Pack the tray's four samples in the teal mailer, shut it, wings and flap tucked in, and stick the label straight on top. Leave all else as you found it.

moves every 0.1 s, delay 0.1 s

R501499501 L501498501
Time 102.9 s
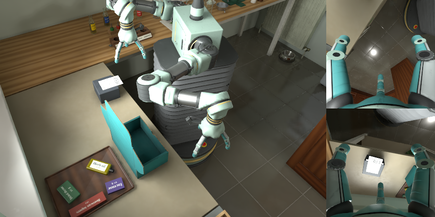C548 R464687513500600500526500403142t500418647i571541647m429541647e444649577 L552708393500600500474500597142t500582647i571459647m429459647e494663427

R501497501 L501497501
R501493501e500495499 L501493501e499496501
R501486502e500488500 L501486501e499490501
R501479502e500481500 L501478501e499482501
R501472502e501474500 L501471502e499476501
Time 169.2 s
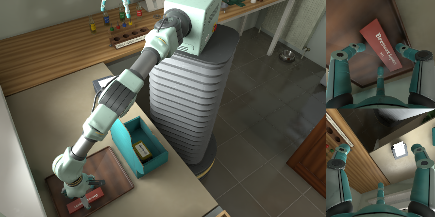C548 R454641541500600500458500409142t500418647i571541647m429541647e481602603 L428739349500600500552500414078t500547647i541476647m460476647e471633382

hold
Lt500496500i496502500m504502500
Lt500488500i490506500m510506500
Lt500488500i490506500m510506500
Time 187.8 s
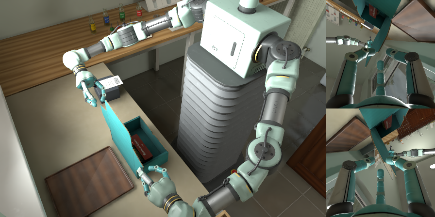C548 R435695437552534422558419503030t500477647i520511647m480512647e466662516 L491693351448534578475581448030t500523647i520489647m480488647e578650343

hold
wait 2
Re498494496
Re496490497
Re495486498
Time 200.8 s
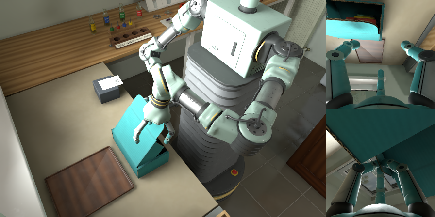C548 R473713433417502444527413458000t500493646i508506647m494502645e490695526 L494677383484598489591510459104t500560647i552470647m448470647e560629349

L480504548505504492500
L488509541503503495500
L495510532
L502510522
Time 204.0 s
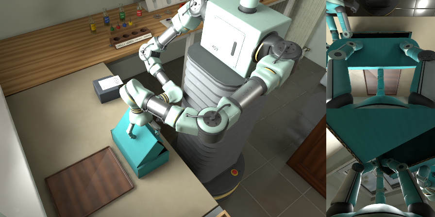C548 R473714433417502444526414457000t500492646i508504647m495501645e490695526 L488704406514599508589492455094t500557647i548474647m453473647e542646367

Li502497500m498499500
Rt500515491i479488485m517493488 L502503499499500502500t500499500
Rt500507495i488494491m508497494 L504503500496499506500i500498499
Rt500496499i501501497m496504499 L505503501494499510500t500498500
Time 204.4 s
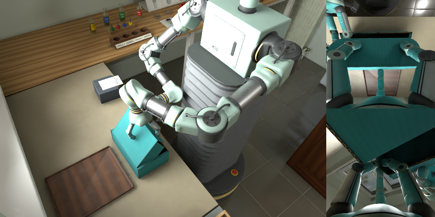C548 R473714433417502444526414457000t500492646i508504647m495501645e490695526 L488704406514599508589491455098t500558647i551473647m451472647e542646368

R502498500t500491500i507505499m490508501 Lt500496500i497500500m504502500
Rt500491501i507505500m491508502 Lt500492500i492503500m509505500
Rt500492502i507506501m492506503 L502501499
Rt500497500i505506501m496502501 Li492503500
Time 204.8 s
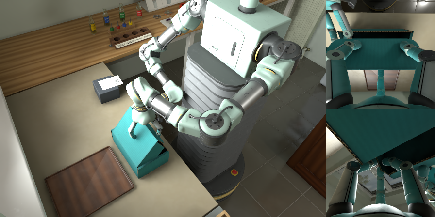C548 R473714433417502444526414457016t500483646i514506646m487508646e490695526 L489705406506600503590496456096t500557646i550473646m453473647e544646365

Ri504506501 Lt500493500m508505500
Rt500501500 Li493502500
Ri501505501 Lt500495500i495501500m506504500
R502498500i500505501 Lt500497500i497500500m504502500
R506498503i499505501 Li498499500m503502500
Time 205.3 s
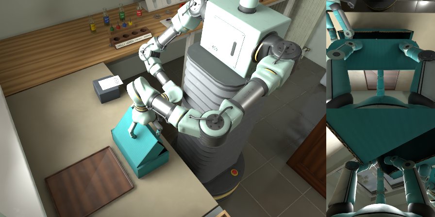C548 R473714433417503444526414457022t500482647i518508646m484509646e490695526 L489705406506600503590496456094t500555646i549474646m453473647e544647365

R511498508i499505501 Lt500498500m502501500
R516498514i498505501 Li499498500
R519497519 Lm502501500
R516497517i497504500e512507517 Lt500498500
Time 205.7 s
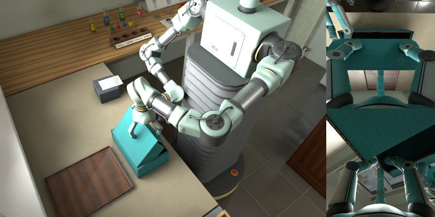C548 R475714435417503444526414457022t500482647i518510647m484509646e491696528 L489705406506600503590496456095t500556646i549474646m453472647e544647365

Ri496503499e519510518 L500501499
Ri496502499e525514518 Lm502502500
Ri497501499e531517518 Li499498500
Rm501500500e534518518 Lm501501500
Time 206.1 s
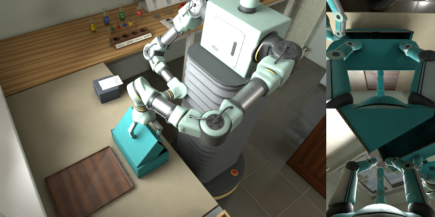C548 R479713439417503444526414457021t500482647i516512647m484509646e497699533 L489705406506600503590496456095t500556646i549474646m453472646e544647365

Ri499499500e536518517
Ri501498500e538517515
Ri501497500e540517513
R501499501t500498500i503498500m498501500e541516511
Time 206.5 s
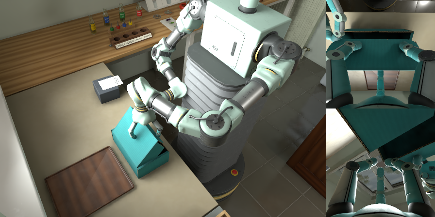C548 R479713439417503444526413457020t500482647i514511647m485509646e508704539 L489705406506600503590496456095t500556646i549473646m453472646e544647365

R501499510i502500500e533509516 L501503500499500502500t500499500
R500498521e523501524 L502507500497500505500
R495495534t500496500i504502500m496502500e510491534 L504512501495500507500
R488491541e498483541 L504514502494500508500
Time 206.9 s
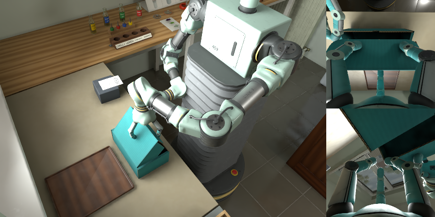C548 R479713441417503444526413457023t500480647i517510647m483510646e519708543 L489706406504600502590497456095t500556646i549473646m453472646e545647365

R487490535e493483534 L505514502494500508500
R491492523 L504513502495500508500
R496496510 L504513502495500508500
L504513501495500508500e508518500
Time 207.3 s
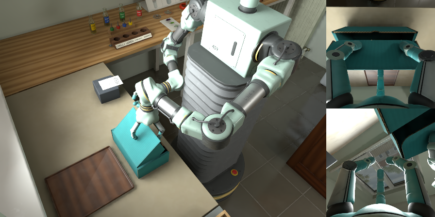C548 R476711452417503444526413457030t500477647i520511647m480511646e518703554 L490710407496600496590502456095t500556646i549473646m453473646e547651364

L504512501495499508500
L504511501496500507500
L503510501496500506500
L503510501496500506500
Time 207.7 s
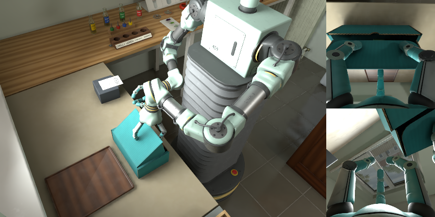C548 R475711453417503444526413457030t500477647i520512647m480511646e518703555 L491713408488599491589507456095t500556646i549473646m453473646e549655364

L504510501496500506500
L505510501496500506500
L504507501497500505500
L503505501
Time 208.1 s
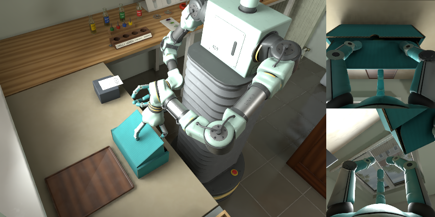C548 R475711453417503444526413457030t500477647i520512647m480511646e518703555 L492716408481597487589511455096t500556646i549473646m452472646e550658364

R501499500
hold
hold
hold
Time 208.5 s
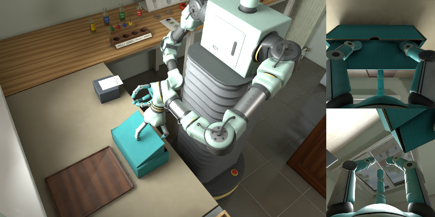C548 R475711453417503444526413457030t500477647i520512647m480511646e518703555 L492717408478596485588513455097t500556646i549473646m451472646e551659364

hold
hold
R500500500
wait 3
L500499499503500496500
L501498498506500491500i500499501
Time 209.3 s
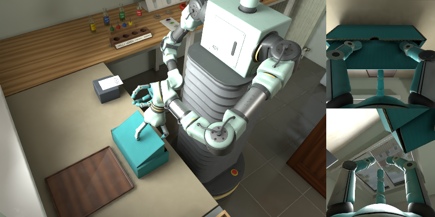C548 R475711453417503444526413457030t500477647i520512647m480511646e518703555 L492717408478596485588513455097t500556646i549473646m451472646e551659364

L501496498508501488500t500500501m501501501
L501496498509501486500t500501501i500498501m500500501
R500499499 L502499498510501485500t500501500i500499500m499500501
L502501499511501484500t500501500
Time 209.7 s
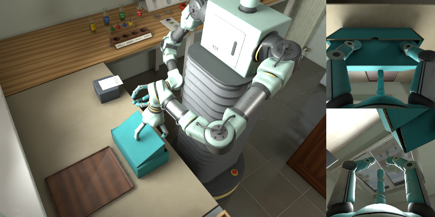C548 R475711453417503444526413457030t500477647i520512647m480511646e518703555 L493716409487599491589508455100t500557647i551472647m450471646e550657364

L502503499511500484500i499499499m501501501
L502505500509500486500m502502501
L502507500507500489500
L503508500505500492500t500499500m503502501
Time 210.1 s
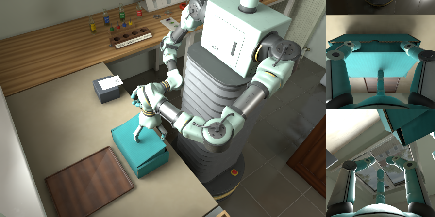C548 R475711453417503444526413457030t500477647i520512647m480511646e518703555 L493716409502600501589499455102t500559647i550471646m448470646e548655365

L503509500
L503509500i500500501m504503502
Lm504503501
Lm504504501
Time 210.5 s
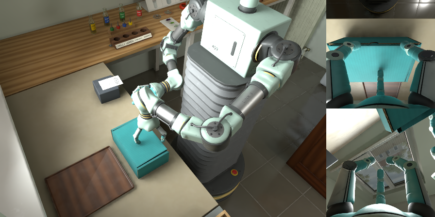C548 R475711453417503444526413457030t500477647i520512647m480511646e518703555 L494718409508600505589495455101t500558647i550470646m448470646e547656366

hold
Lm505504501
hold
hold
R500499505507500504500 L503488495501503499500m505504500
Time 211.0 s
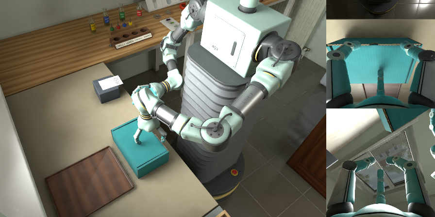C548 R475711453417503444526413457030t500477647i520512647m480511646e518703555 L494719409508600505589495455101t500558647i550471647m449470647e547657366

R500500510514500508500 L503476490501507500500
R499501517524499514500 L504466480501513501500m503502500
R498501521531499517500e483484515 L505465473500519502500t500497500i497502500m503501500
R497502524535499520500e480481517 L507470467500523503500t500489500i491506500m509504500
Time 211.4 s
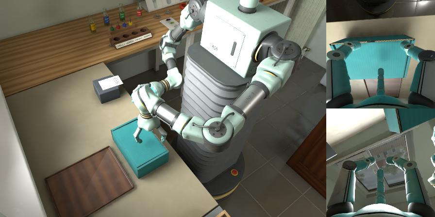C548 R474712456417504444533423445030t500477647i520512647m480511646e517701557 L494713406508600505585496448097t500558647i550471647m453474647e548653364

R497502525538499521500 L507476465500526503500t500489500m510505500
R496503526539498521500 L507481463500526503500t500491500i491506500m510506500e518499484
R497503526539497521500 L507484462500527503500t500490500i490506500m510506500
R497502526539497520500 L507488462500527503500t500489500i490506500m511506500
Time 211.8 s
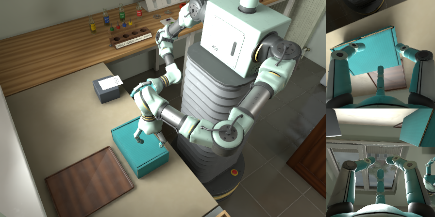C548 R473713463417508445547460422030t500477647i520512647m480511646e511695563 L496706395506600503569499427075t500546647i541477647m463479647e553650358

R496502526539497521500 L507490462500527503500t500488500i489506500m511506500
R496502526539496521500e483476514 L507492463499527503500t500488500i489506500m510506500
R496502527539496521500e483475514 L508494463499526502500t500488500i489506500m506503500
R496502527539495520500 L508495463499526502500t500494500i494503500m504502500
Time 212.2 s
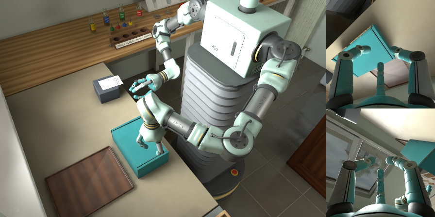C548 R472714472416512446554506416030t500477647i520512647m480511646e507688568 L498703383503600502545500411046t500532647i528484647m475486647e559651354

R496502527539495520500 L507496465499525502500t500499500i498501499m503502499
R496503526539494520500 L506497468499523502500t500495498i493504497m507504497
R497503526539494520500 L506499472499520502500t500498500i498501500m500500499
R496503526539493520500 L505499477499516502500
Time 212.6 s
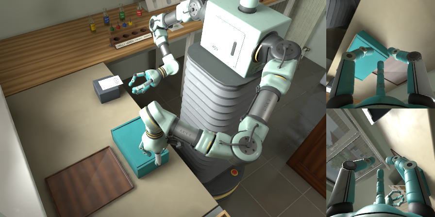C548 R470716480416517448553550431030t500477647i520512647m480511646e502680573 L499702373502600501520501402033t500526646i522488646m481489646e564652351

R497502526539493520500 L504499482499513501500i501499501
R496502526539493520500e488476509 L503499488499508501500
R496502526539492519500
R496503525539492519500
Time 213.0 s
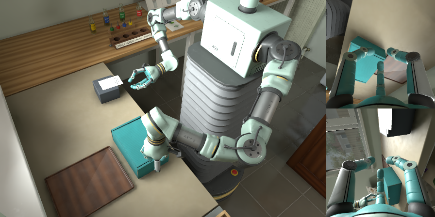C548 R469717488416521449543583463030t500477647i520512647m480511646e500673577 L500702367500600500507500400035t500526647i522487647m478487646e567653349

R496503525540491519500
R496503525539491519500
R496503525539490519500
R495503525539490519500
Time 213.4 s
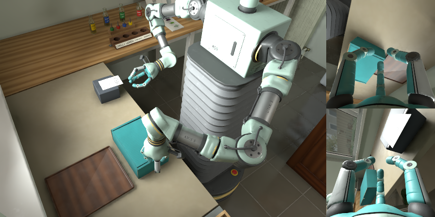C548 R467718496416525451526597505030t500477647i520512647m480511646e497666579 L500702367500600500506500400035t500526647i522487647m478487646e568654349

R495503525539489518500
R494503524539489518500
R493503524539489518500
R492504522538489517500
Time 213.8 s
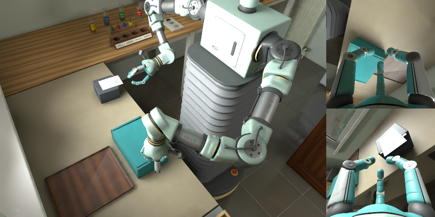C548 R465720503417529452504589546030t500477647i520512647m480511646e496659582 L500702367500600500506500400035t500526647i522487647m478487646e568654349

R491504520536489516500
R490505516533489515500
R488505511529490513500
R486506506523492510500
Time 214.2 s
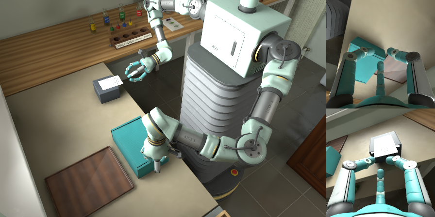C548 R462722509417532454484564575030t500477647i520512647m480511646e495654584 L500702367500600500506500400035t500526647i522487647m478487646e568654349

R484506500516495507500
R488504498510497504500
hold
hold
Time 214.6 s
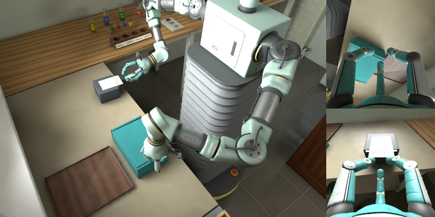C548 R457724510417534455474548584030t500477647i520512647m480511646e494653583 L500702367500600500506500400035t500526647i522487647m478487646e568654349

R501499500
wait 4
L501499499
L501499498
hold
hold
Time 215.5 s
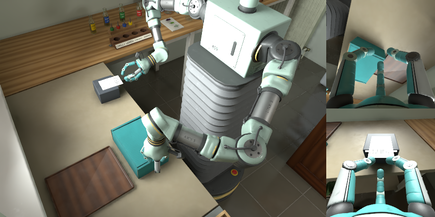C548 R457724510417534456474547584030t500477647i520512647m480511646e494653583 L500702366500600500506500400035t500526647i522487647m478487646e568654349

hold
R498498498 L502499500
R493498496
R488498493
R485499491e492501493
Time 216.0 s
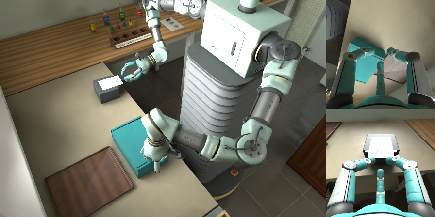C548 R456724510417534455474547584030t500477647i520512647m480511646e494653583 L500702366500600500506500400035t500526647i522487647m478487646e568654349

R484499490
R485499491
R487498492
R491499495
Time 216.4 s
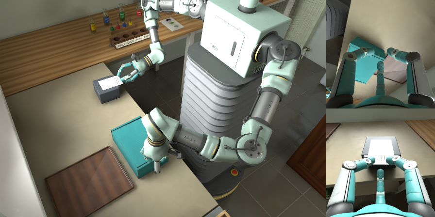C548 R451724507417534455474547584030t500477647i520512647m480511646e492653581 L500702366500600500506500400035t500526647i522487647m478487646e568654349

R495498496
hold
hold
Rt500505500i496498500m503499500
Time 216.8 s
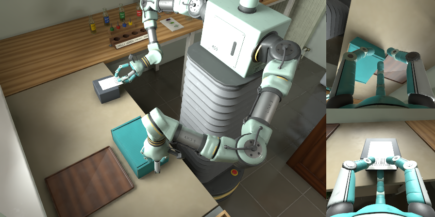C548 R449724506417534456474547584030t500477647i520512647m480511646e491653581 L500702366500600500506500400035t500526647i522487647m478487646e568654349

R501499500m504498500
Rt500506500i496498500
Rt500506500i495497500m504498500
Rt500505500m504498500
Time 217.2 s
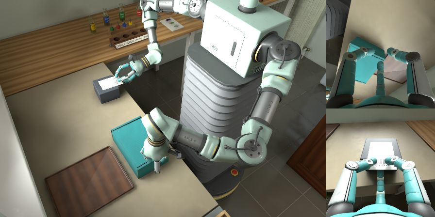C548 R448724505417534456474547584022t500482647i517510647m483510646e491654581 L500702366500600500506500400035t500526647i522487647m478487646e568654349

Rt500505500i495497500m504498500
Rt500506500i495497500m504498500
Rt500505500i495497500m504498500
Rt500506500i495497500m504498500
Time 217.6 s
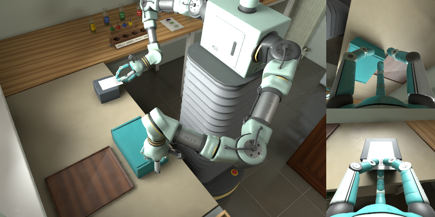C548 R448724505417534455474547584011t500488647i512507647m487508646e491654581 L500702366500600500506500400035t500526647i522487647m478487646e568654349

Rt500506500i495497500m504497500
Ri495497500m504497500
Ri495497499m505497500
Rt500504498i496498498m503498498
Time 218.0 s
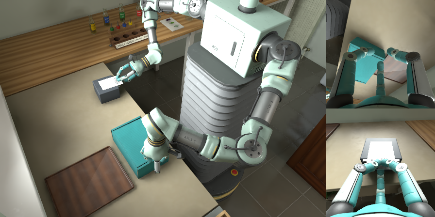C548 R449724506417534455474547584003t500493648i508505648m490506647e491654581 L500702366500600500506500400035t500526647i522487647m478487646e568654349

Rt500507496i492495495m507496496
Rt500511494i488493492m511493493
Rt500511494i487493491m512493492
hold
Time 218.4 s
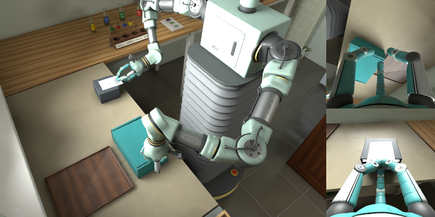C548 R448724506417534456474547584001t500494647i507504648m490506647e491653581 L500702366500600500506500400035t500526647i522487647m478487646e568654349

Ri487493492m512493493
hold
hold
R504498501
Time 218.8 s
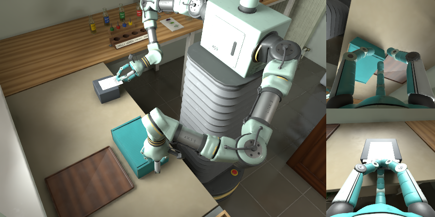C548 R448724505417534455474547584000t500495647i507504647m491505647e491654581 L500702366500600500506500400035t500526647i522487647m478487646e568654349

R507496503
R512493506
R517491508
R522488511
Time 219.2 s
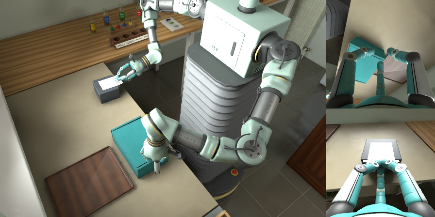C548 R449723506417534455474547584000t500495647i506504647m492505647e491653581 L500702366500600500506500400035t500526647i522487647m478487646e568654349

R523482512t500509495i489493493m509494494
R522475509t500508496i491494494m507495495
R522467503499500501500
R523465486498500503500i491494495
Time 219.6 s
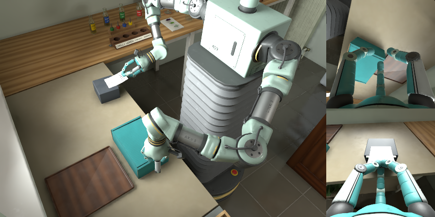C548 R456718510417534456474547584000t500495647i506504647m492505646e493649584 L500702366500600500506500400035t500526647i522487647m478487646e568654349

R524468467497499505500
R522479447496498506500
R518489436496498506500
R515495430497498505500e486561455
